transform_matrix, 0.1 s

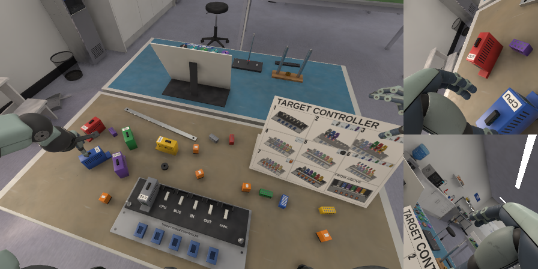R 422 -422 1180, 61 22 -76, 71 26 65, 81, tips 13 -11 103, 20 89 104, 5 90 105, -9 34 56. L 497 441 925, 1 0 -100, -78 -63 0, 55, tips 12 -5 105, 20 -73 106, 5 -73 105, -9 -34 56. Base. Head 0 53. Camera 127 -1 1493, 61 0 -80, 0 -100 0
right matrix: -0.341 0.714 0.612 0.422 0.940 0.262 0.219 -0.422 -0.004 0.650 -0.760 1.180; gripper: 0.081; thumb: 0.013 -0.011 0.103; index: 0.020 0.089 0.104; middle: 0.005 0.090 0.105; ring: -0.009 0.034 0.056
left matrix: 0.629 -0.777 0.010 0.497 -0.777 -0.629 -0.005 0.441 0.010 -0.004 -1.000 0.925; gripper: 0.055; thumb: 0.012 -0.005 0.105; index: 0.020 -0.073 0.106; middle: 0.005 -0.073 0.105; ring: -0.009 -0.034 0.056
base: 0.000 0.000 0.000
head: -0.002 0.918

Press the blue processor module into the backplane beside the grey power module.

right matrix: -0.341 0.714 0.611 0.422 0.940 0.261 0.220 -0.422 -0.003 0.649 -0.760 1.180; thumb: 0.013 -0.010 0.103; index: 0.019 0.089 0.104
left matrix: 0.629 -0.778 0.008 0.497 -0.778 -0.629 -0.004 0.437 0.008 -0.003 -1.000 0.900; gripper: 0.049; thumb: 0.012 -0.008 0.105; index: 0.020 -0.069 0.106; middle: 0.005 -0.068 0.105
